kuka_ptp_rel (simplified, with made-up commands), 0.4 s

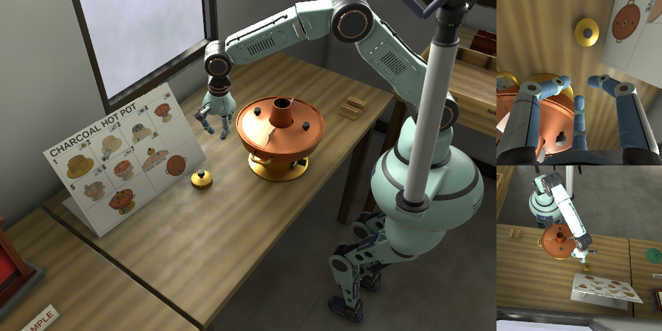R joints -36 35 75 -6 63 68, 479 341 1019, 3 1 -100, 87 -50 2, 32, tips 0 -24 147, 21 12 147, -21 12 146. Torso joints 282. Base. Camera -180 1103 1888, 41 -57 -71, -81 -59 0

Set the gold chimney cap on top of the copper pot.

PTP_REL {A1 -2.44, A2 12.45, A3 -13.05, A4 0.23, A5 1.71, A6 -2.22}
GRIP(32.3)
